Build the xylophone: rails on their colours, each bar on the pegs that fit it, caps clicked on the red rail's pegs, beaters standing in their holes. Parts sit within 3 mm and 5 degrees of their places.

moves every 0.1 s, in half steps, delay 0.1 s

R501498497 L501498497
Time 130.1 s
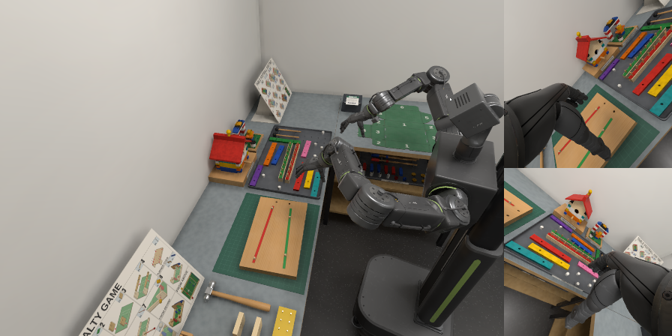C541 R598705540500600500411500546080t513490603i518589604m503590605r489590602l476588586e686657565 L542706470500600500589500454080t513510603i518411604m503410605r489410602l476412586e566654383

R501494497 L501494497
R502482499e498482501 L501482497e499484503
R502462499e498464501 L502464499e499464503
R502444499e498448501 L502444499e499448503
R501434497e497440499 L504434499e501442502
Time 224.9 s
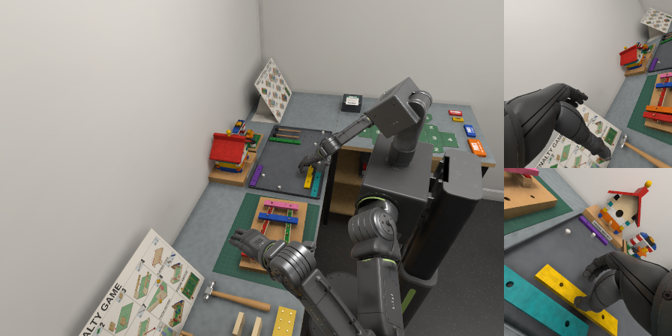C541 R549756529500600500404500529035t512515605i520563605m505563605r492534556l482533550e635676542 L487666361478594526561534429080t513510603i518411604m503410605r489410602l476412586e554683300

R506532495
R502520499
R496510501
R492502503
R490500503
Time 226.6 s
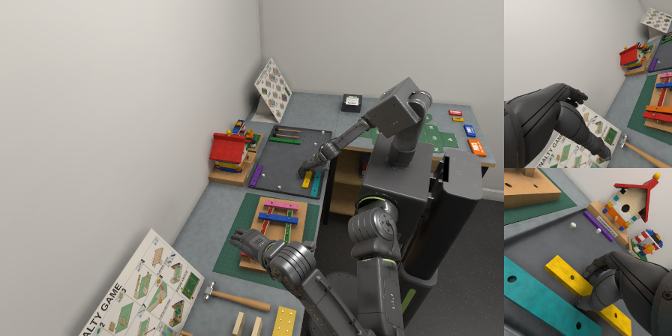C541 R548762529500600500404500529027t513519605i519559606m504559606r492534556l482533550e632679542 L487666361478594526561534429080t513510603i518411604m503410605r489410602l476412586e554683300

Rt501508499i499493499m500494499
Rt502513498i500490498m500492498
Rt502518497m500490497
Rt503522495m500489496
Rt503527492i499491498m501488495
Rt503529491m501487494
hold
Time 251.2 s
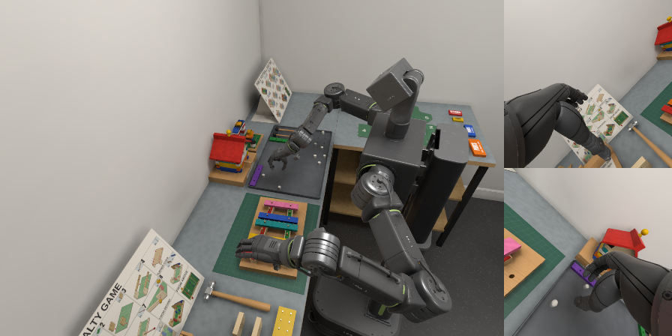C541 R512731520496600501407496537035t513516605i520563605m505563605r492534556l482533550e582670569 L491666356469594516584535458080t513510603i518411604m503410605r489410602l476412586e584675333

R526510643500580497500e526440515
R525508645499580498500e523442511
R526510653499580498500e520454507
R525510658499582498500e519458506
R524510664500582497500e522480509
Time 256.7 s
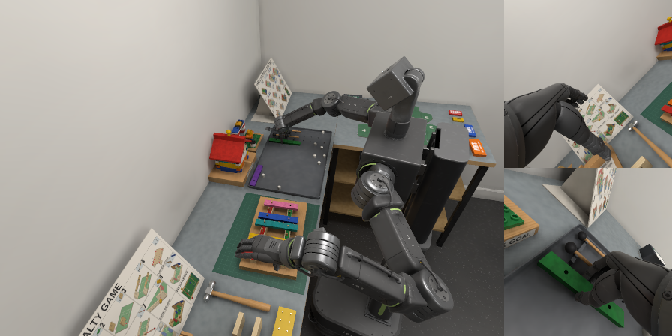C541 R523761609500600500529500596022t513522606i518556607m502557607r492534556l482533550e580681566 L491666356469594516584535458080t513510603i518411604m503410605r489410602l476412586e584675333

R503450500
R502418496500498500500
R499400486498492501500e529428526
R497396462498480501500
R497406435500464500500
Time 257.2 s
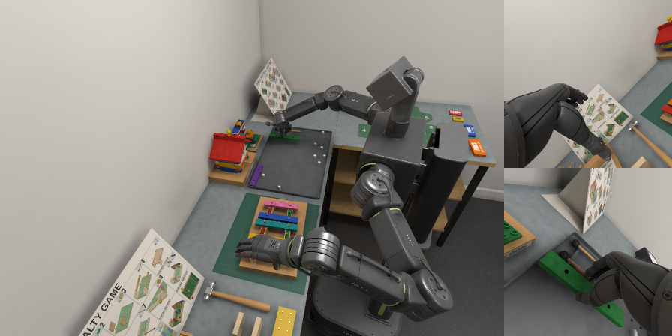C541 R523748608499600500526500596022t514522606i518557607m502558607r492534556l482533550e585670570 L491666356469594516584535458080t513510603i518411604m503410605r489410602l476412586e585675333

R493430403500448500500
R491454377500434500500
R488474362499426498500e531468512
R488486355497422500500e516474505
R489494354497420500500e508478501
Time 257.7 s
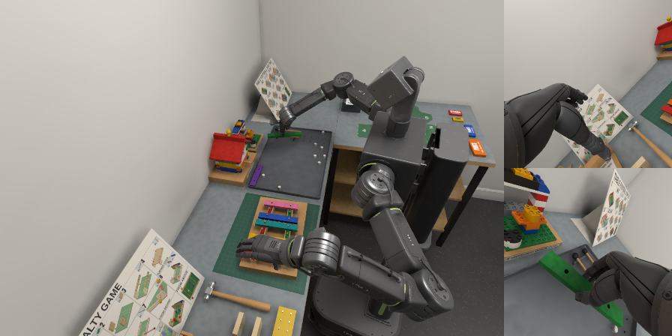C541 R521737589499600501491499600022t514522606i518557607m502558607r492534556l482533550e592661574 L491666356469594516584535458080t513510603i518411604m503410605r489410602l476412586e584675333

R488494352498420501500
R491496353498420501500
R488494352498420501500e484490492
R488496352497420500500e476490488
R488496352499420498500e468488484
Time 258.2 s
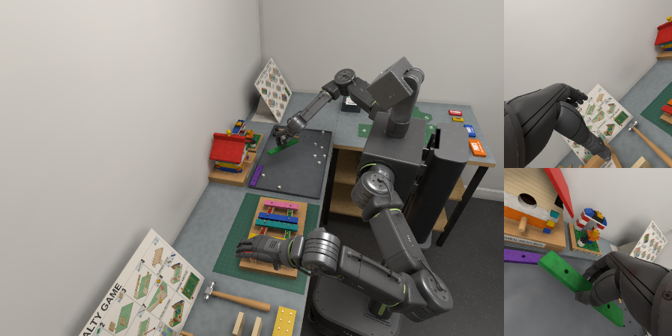C541 R518736559499600500439499579022t514522606i518557607m502558607r492534556l482533550e592658574 L491666356469594516584535458080t513510603i518411604m503410605r489410602l476412586e584675333

R488496352499420498500e463490480
R488496352498422501500e458492476
R488494352498420501500e450492470
R488494352498420501500e448492466
R489496354498420501500e443488460
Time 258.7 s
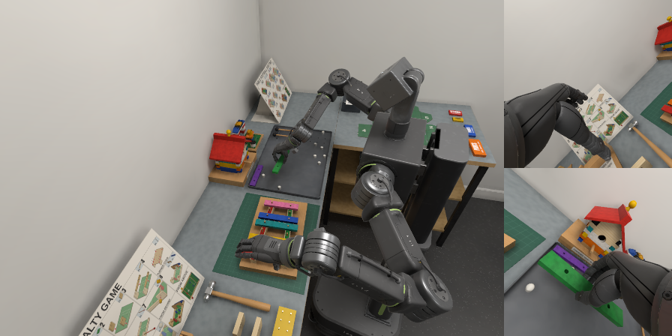C541 R514735528500600500406500534022t514522606i518557607m502558607r492534556l482533550e584656569 L491666356469594516584535458080t513510603i518411604m503410605r489410602l476412586e584675333

R489496354498420501500
R489496354498420501500
R488498352497420500500
R488498352497420500500e427482422
R488500352498420501500e426474406
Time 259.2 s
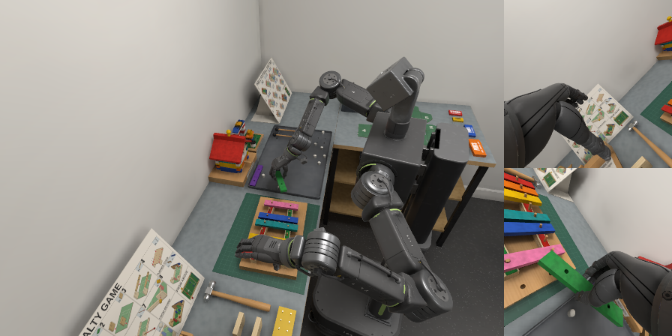C541 R511734495500600500404500472022t514522606i518557607m502558607r492534556l482533550e568653556 L491666356469594516584535458080t513510603i518411604m503410605r489410602l476412586e584675333

R488500352498422501500e429486403
R488502352498422501500e434506404
R486504353498422501500e440532408
R485504352497420502500e445568416
R486504353497422502500e452592418
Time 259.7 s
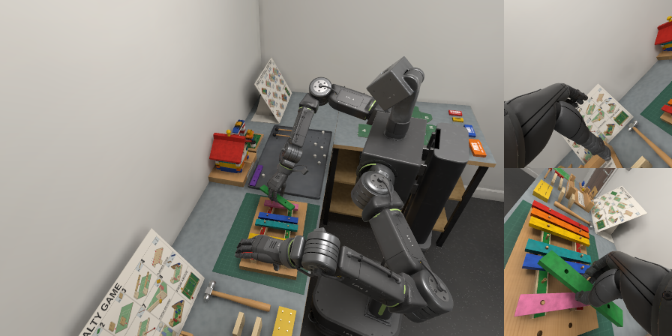C541 R508735468501600501430501429022t514522606i518557607m502558607r492534556l482533550e557652540 L491666356469594516584535458080t513510603i518411604m503410605r489410602l476412586e584675333

R489504357496424501500e461620417
R493508376496434501500e473626420
R496512401496448501500e487616428
R500522436496466501500e497596445
R501528464498480501500e504576462
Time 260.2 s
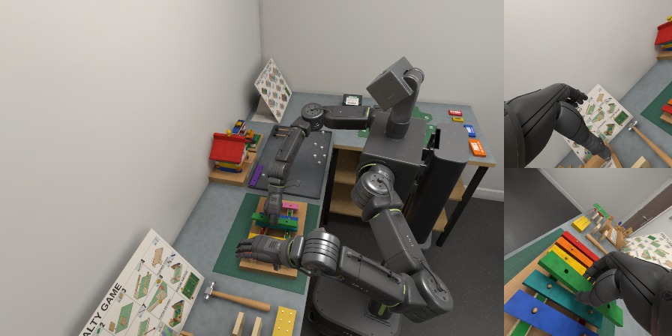C541 R505737439501600500476500403022t514522606i518557607m502558607r492534556l482533550e549678521 L491666356469594516584535458080t513510603i518411604m503410605r489410602l476412586e584675333

R502522486
R502512496
R502504499498500501500
hold
R503498500
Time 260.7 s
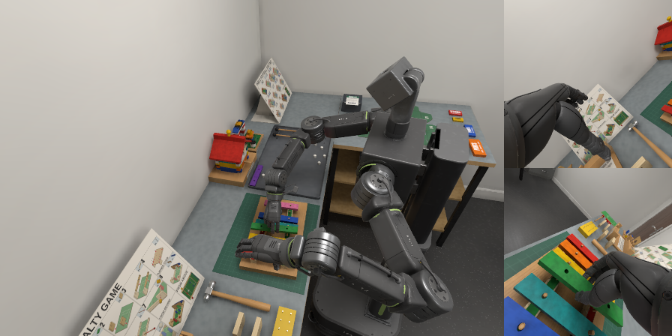C541 R505741436500600500482500402022t514522606i518557607m502558607r492534556l482533550e549684519 L491666356469594516584535458080t513510603i518411604m503410605r489410602l476412586e584675333

hold
hold
hold
R504500502500504500500e503510500
R504502502500506503500e505516504
R505504504500506503500e506520505
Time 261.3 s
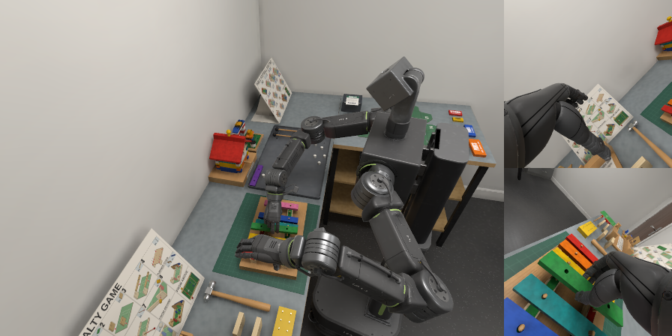C541 R505741436500600499480499402022t514522606i518557607m502558607r492534556l482533550e550684519 L491666356469594516584535458080t513510603i518411604m503410605r489410602l476412586e584675333

R505504504498506504500e505516506
R506504501498506504500
R506504501e505518504
R504506502e506522498
R504510502500502500500e508526497
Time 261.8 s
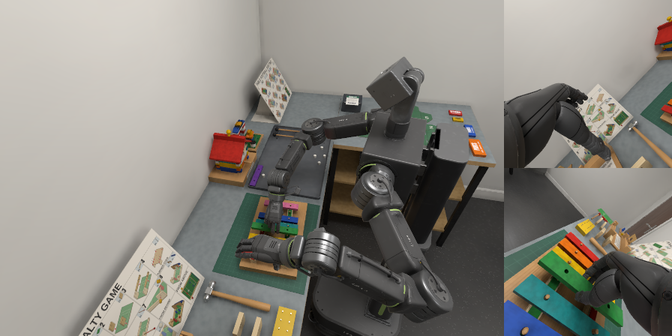C541 R505742436498600498476498403022t514522606i518557607m502558607r492534556l482533550e551687521 L491666356469594516584535458080t513510603i518411604m503410605r489410602l476412586e584675333

R501512502e508526494
R501512502e507526492
R503512500e507524492
R503510500e505520494
R503510500
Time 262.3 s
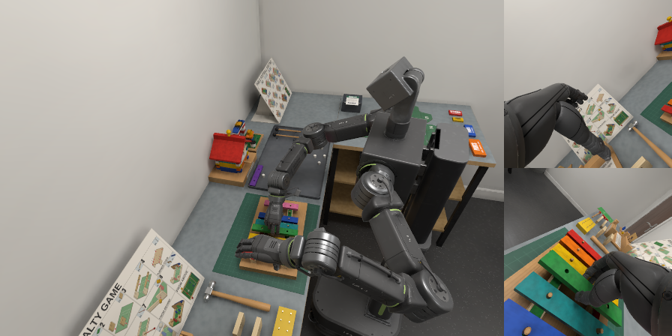C541 R505745437498600499476498403022t514523606i518557607m502558607r492534556l482533550e553694520 L491666356469594516584535458080t513510603i518411604m503410605r489410602l476412586e584675333

R503508500
hold
R503502500
hold
hold
hold
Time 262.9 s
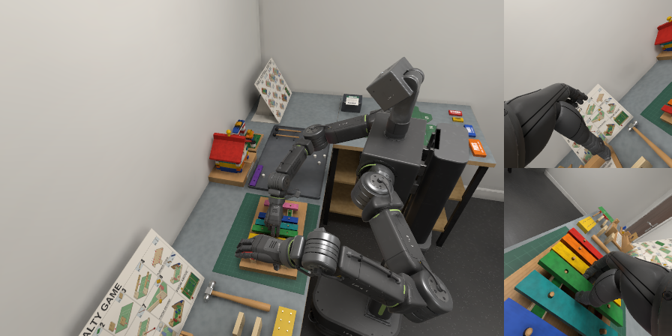C541 R505746436498600499476498403022t514523606i518557607m502558607r492534556l482533550e553695520 L491666356469594516584535458080t513510603i518411604m503410605r489410602l476412586e584675333

Rt497486499i500507500m500508500
Rt497482498i500511500m500512500
Ri500513500m500512500
Rt499485498i500508500m499511500
Rt500488499m499507501
R503502500t499495500i501497501m499503502
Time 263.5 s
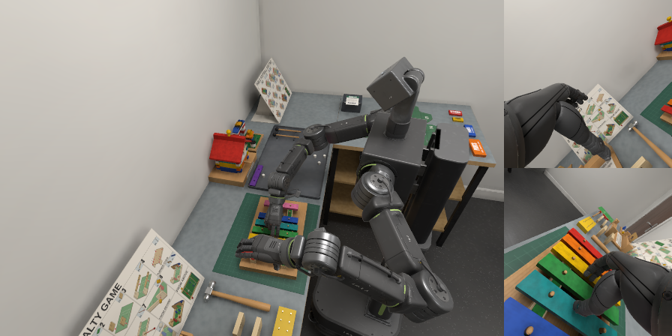C541 R505746437498600498476498403047t511507604i518567607m502566607r492534556l482533550e553695520 L491666356469594516584535458080t513510603i518411604m503410605r489410602l476412586e584675333

Rt499502502i501493501m499498503
Rt499507501m499494502
Rt500508501i500496500m500492502
Rm500493500
Rm501498499
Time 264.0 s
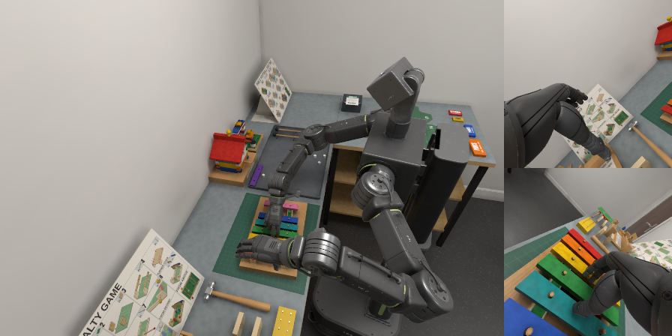C541 R505746436498600498476498403040t510509605i519564608m502560609r492534556l482533550e553695520 L491666356469594516584535458080t513510603i518411604m503410605r489410602l476412586e584675333

Rm500503498
hold
Rm500504500
R502492503t502502500i501502497m503505498
R501470502t502497500i501508497m503510498
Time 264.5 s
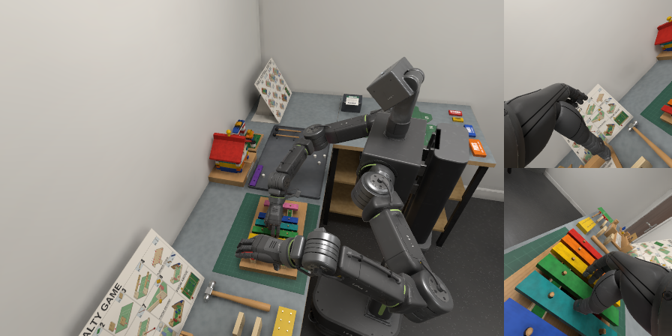C541 R506746436498600498476497403040t510510605i519564608m502562607r492534556l482533550e553695520 L491666356469594516584535458080t513510603i518411604m503410605r489410602l476412586e584675333

R500454520500510500500t502491500i501515497m503514498
R495450554500526500500i500512499m501512499
R490460594500544500500i500506500
R487474627500558500500
R484482646500566500500
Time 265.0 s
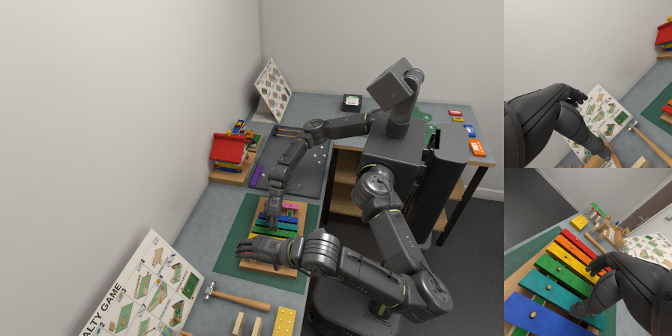C541 R504739444498600499464498407061t513503605i520577605m505576605r492534556l482533550e554691528 L491666356469594516584535458080t513510603i518411604m503410605r489410602l476412586e584675333

R482488655500572497500
R482490657500574497500e557488594
R482492657500574497500e560492585
R482496657502574499500e561494576
R482498657502574499500e557496564
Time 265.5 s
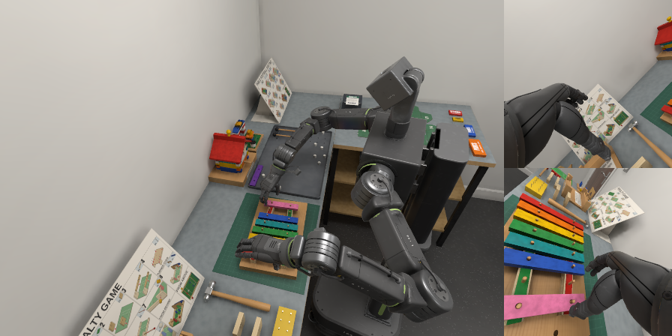C541 R500736479499600499420499440063t513502605i520577605m505577605r492534556l482533550e568689553 L491666356469594516584535458080t513510603i518411604m503410605r489410602l476412586e584675333

R480502659502574499500e556498556
R480504659500574500500e553500548
R480506659502574499500e546500538
R482508657502572499500e537500530
R484512646502568499500
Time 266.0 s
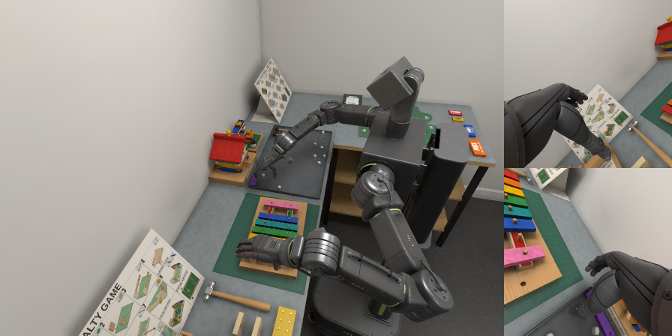C541 R496737508499600500401499484063t513502605i520577605m505577605r492534556l482533550e577688562 L491666356469594516584535458080t513510603i518411604m503410605r489410602l476412586e584675333

R485520628502560499500
R489532600502546499500
R493546568502532499500
R497556540501518502500
R500562520501510502500
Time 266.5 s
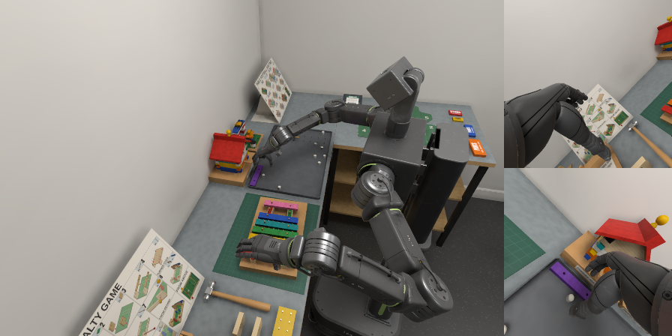C541 R493741533500600500403500524063t513502605i520577605m505577605r492534556l482533550e582690564 L491666356469594516584535458080t513510603i518411604m503410605r489410602l476412586e584675333

R502562509
R502558503
R503544500
R503526500
hold
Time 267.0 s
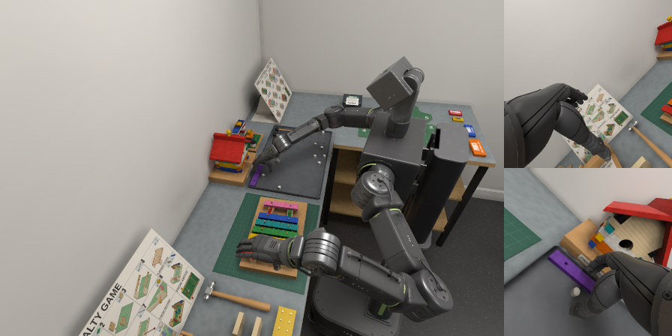C541 R493754536500600501404500528063t513502605i520577605m505577605r492534556l482533550e583696562 L491666356469594516584535458080t513510603i518411604m503410605r489410602l476412586e584675333

hold
hold
hold
R504510505e498496501
R505518506497500500500
R505522506
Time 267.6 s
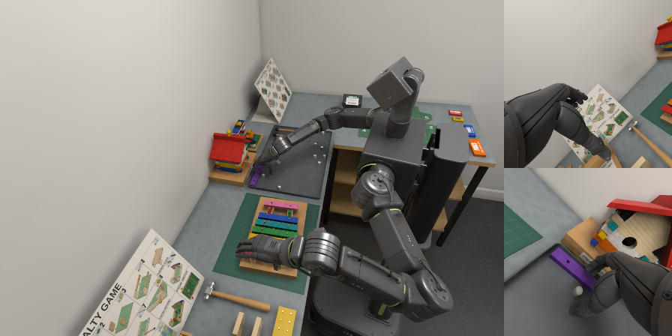C541 R493756536500600501404500528063t513502605i520577605m505577605r492534556l482533550e583697562 L491666356469594516584535458080t513510603i518411604m503410605r489410602l476412586e584675333

R504520505
hold
hold
hold
R501502502
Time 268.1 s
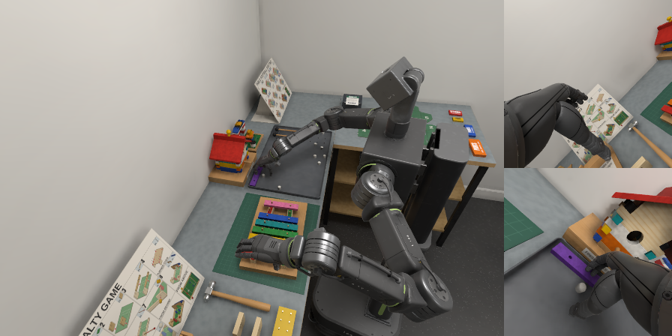C541 R493759537500600500404500528063t513502605i520577605m505577605r492534556l482533550e583697562 L491666356469594516584535458080t513510603i518411604m503410605r489410602l476412586e584675333

R503502500
R509502498
R515502497
R519502496
R521502495m501499501
R522502496m501498501
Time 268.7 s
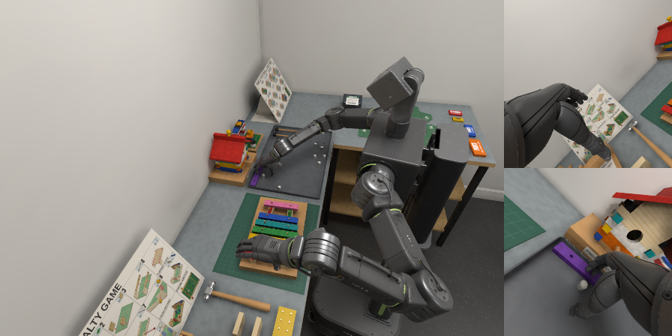C541 R495759536500600500404500528063t513502605i520577605m505579605r492534556l482533550e584698562 L491666356469594516584535458080t513510603i518411604m503410605r489410602l476412586e584675333

R522502496
R522502496
R521502495m500496501
R518500497
R512496499m499496501
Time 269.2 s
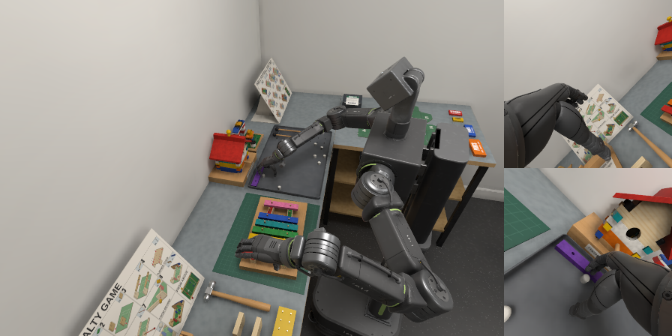C541 R499759535499600500404499528063t513502605i520577605m506578606r492534556l482533550e587698564 L491666356469594516584535458080t513510603i518411604m503410605r489410602l476412586e584675333

R507490500m499496500
R503482500m499500500
R503482500m500501499
Rm500502499
hold
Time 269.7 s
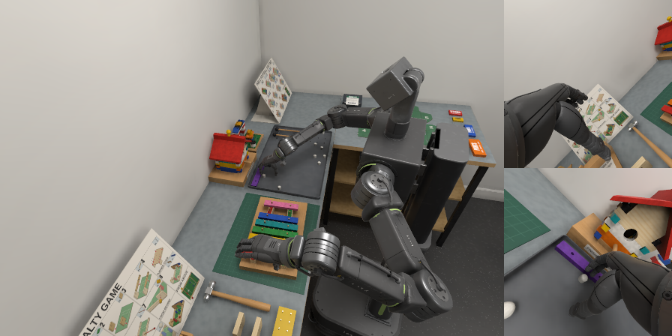C541 R500757535500600500404500528062t513502605i520577605m505576605r492534556l482533550e588697565 L491666356469594516584535458080t513510603i518411604m503410605r489410602l476412586e584675333

Rm500501500
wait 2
R493488498t500504499i500493500m500494500
R482480496t500510500i500487500m500488500
R466482491t500511500m500488500
R453488487t500505500i500494500m500495500
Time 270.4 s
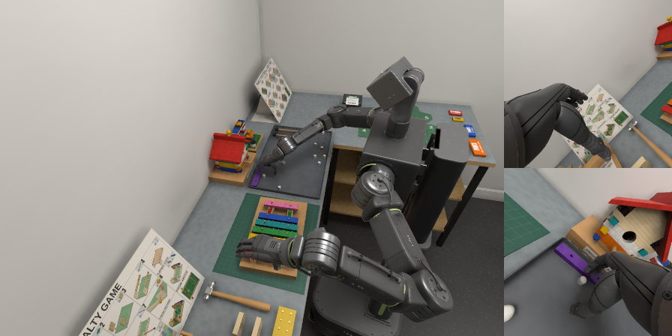C541 R498755534500600500404500528049t513507605i520568605m505570605r492534556l482533550e585696564 L491666356469594516584535458080t513510603i518411604m503410605r489410602l476412586e584675333

R452496486t500503500i500498500m500497500
R459498488t500503500
R474498492501500502500i500498500m500497499
Rt501516497i499491499m500491498r500500498l500500498
R497498500t500502500i500499500m500499500r499500500l500501500
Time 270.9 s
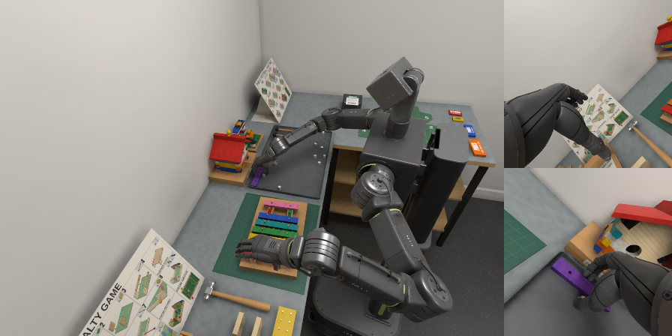C541 R489754532500600500404501528038t513513605i520564605m505565605r492534556l482533550e579697559 L491666356469594516584535458080t513510603i518411604m503410605r489410602l476412586e584675333

Rt500499500i500502500m500502501r499500500l500500501
Rr500500501l500500501
hold
R509498506t500494500i500505500m500505500
R523498515t500490500i500510500m500510500
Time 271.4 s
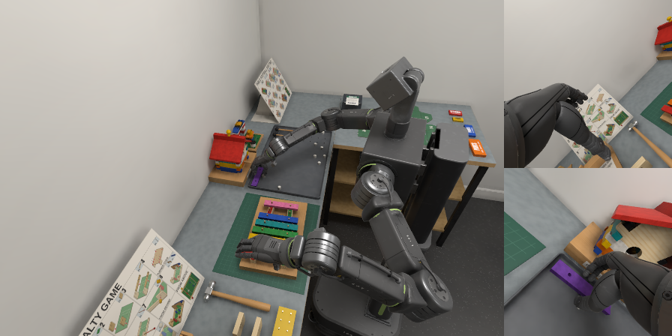C541 R489754532500600500404500528036t513515604i520564605m505564605r492534556l482533550e579697559 L491666356469594516584535458080t513510603i518411604m503410605r489410602l476412586e584675333

R534500519t500487500i500512500m500512500
R535506521e527494523
R526508515
R517506510
R508502504
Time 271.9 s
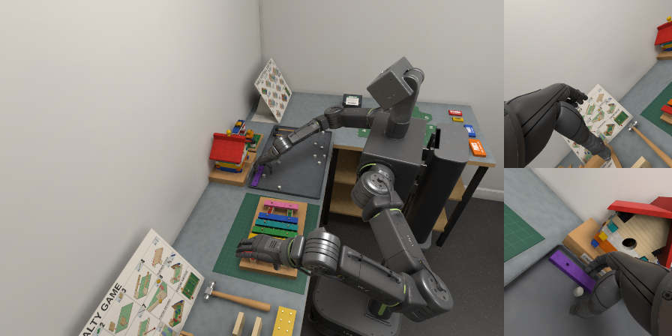C541 R494755535500600500404500528061t513502605i520576605m505576605r492534556l482533550e583696562 L491666356469594516584535458080t513510603i518411604m503410605r489410602l476412586e584675333

hold
hold
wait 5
R500508493500498500500
R497516485
R497522485
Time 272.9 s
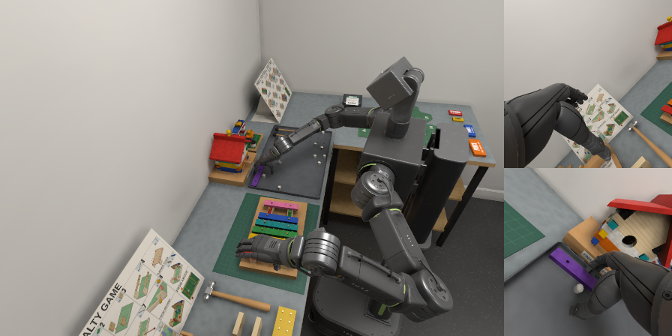C541 R494756535500600500404500527062t513501604i520577605m505577605r492534556l482533550e583697562 L491666356469594516584535458080t513510603i518411604m503410605r489410602l476412586e584675333

R497520490
R501514494
hold
hold
hold
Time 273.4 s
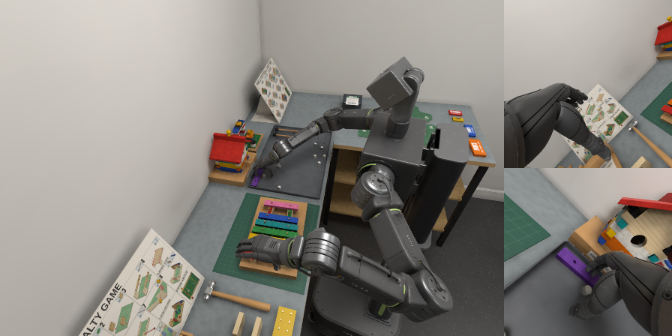C541 R494759533500600500404500527063t513501604i520577605m505577605r492534556l482533550e582698561 L491666356469594516584535458080t513510603i518411604m503410605r489410602l476412586e584675333

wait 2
R503502500
R507502500
R513502498
R519502496m501500500
R522502496
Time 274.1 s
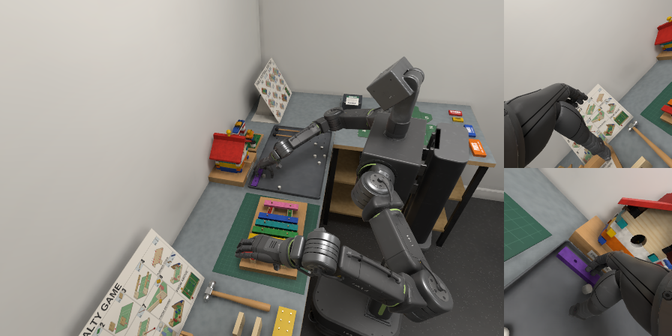C541 R495759533500600500404499527063t513501604i520577605m505579605r492534556l482533550e583698561 L491666356469594516584535458080t513510603i518411604m503410605r489410602l476412586e584675333

R522502496m501498500
R520500497
R516498498m500497500
R510494500
R504486499
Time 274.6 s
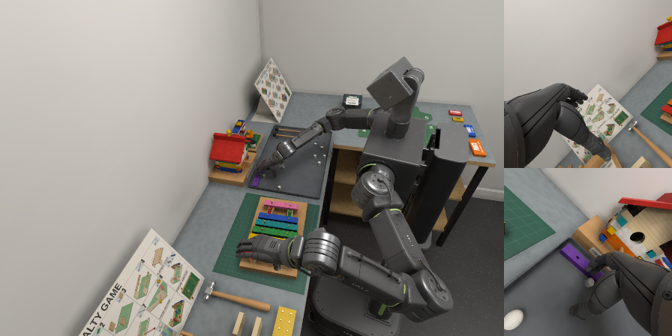C541 R498759532500600500404500527063t513501604i520577605m506577605r492534556l482533550e585699563 L491666356469594516584535458080t513510603i518411604m503410605r489410602l476412586e584675333

R503480500
R503482500m499501500
hold
hold
hold
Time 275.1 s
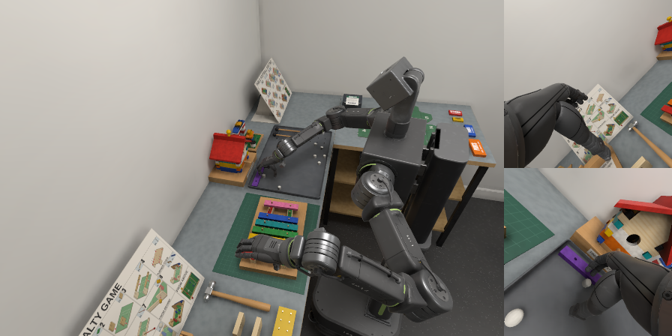C541 R498756532500600500404500527063t513501604i520577605m505577605r492534556l482533550e586698563 L491666356469594516584535458080t513510603i518411604m503410605r489410602l476412586e584675333

hold
R484490499t500506500i500493500m500494500
R467482499t500512500i500487500m500489500
R450482500t500512500m500488500
R448490501t500504500i500495500m500495500
R463496500t500504500i500498500m500496500
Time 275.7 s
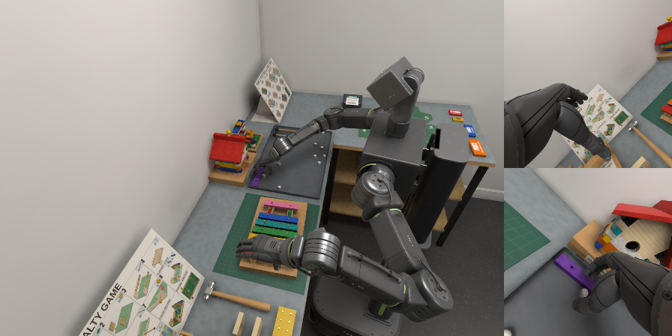C541 R491754532500600500404500527040t513512605i520565605m505566605r492534556l482533550e580697560 L491666356469594516584535458080t513510603i518411604m503410605r489410602l476412586e584675333

R481496501i500498500
Rt501516497i499492499m500492498r500500498l500500498
Rt500501500i500500501m501500500r500501500l501500500
Rt500499500i500502500m500501500r500500501l501500500
Rm500503501r500500501l500500501
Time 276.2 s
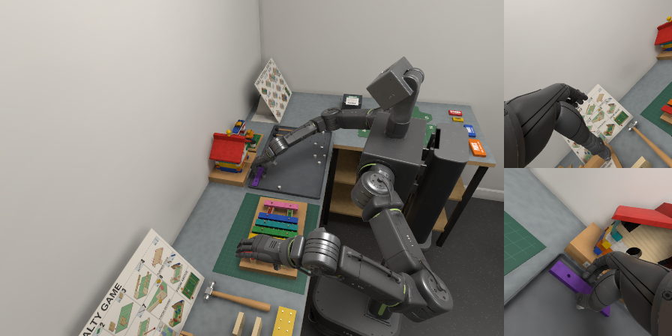C541 R489754532500600500404500527032t513518604i519563605m505563605r492534555l483533550e578697559 L491666356469594516584535458080t513510603i518411604m503410605r489410602l476412586e584675333

R497506502
R491520504
R488528504
R491530504500502500500e489508486
R497524502e493504490
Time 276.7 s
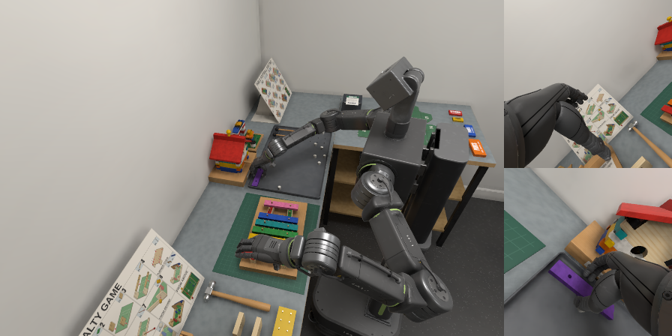C541 R487757532500600500404500527036t513515604i520564605m505564605r492534556l482533550e578698557 L491666356469594516584535458080t513510603i518411604m503410605r489410602l476412586e584675333

R506514501
R513506498
R518500497
R516502498
R509506498
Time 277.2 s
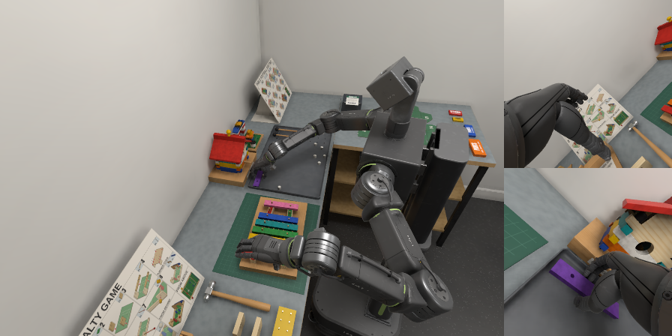C541 R488760532500600500404500528036t513515604i520564605m505564605r492534556l482533550e578699557 L491666356469594516584535458080t513510603i518411604m503410605r489410602l476412586e584675333

R503508500
R500510500
hold
R501504502
R501500502
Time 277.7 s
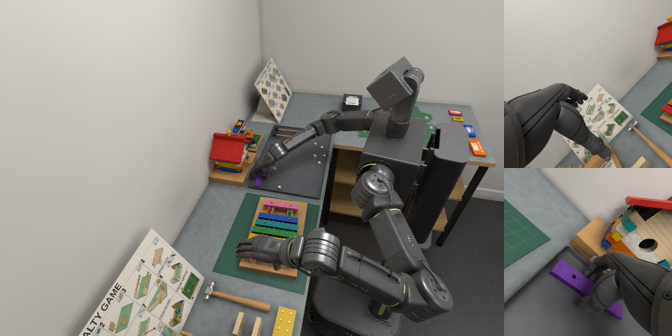C541 R488762532500600500404500528036t513515604i520564605m505564605r492534556l482533550e578699557 L491666356469594516584535458080t513510603i518411604m503410605r489410602l476412586e584675333

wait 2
Rt501510500i498490500m498489500
hold
Ri498490500
Rt501508500m500493499
Rt501513499i500492500m500490498
